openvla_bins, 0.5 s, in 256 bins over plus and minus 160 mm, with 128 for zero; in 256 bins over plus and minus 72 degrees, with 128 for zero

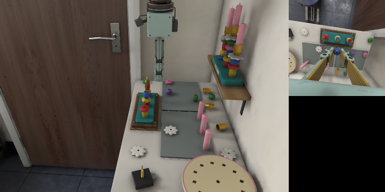R 58 -89 898, 2 83 55, 8 -55 83, 30. Base. Camera 599, -1 -84 -54

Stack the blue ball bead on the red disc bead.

88 160 89 128 128 128 35 128 128 128
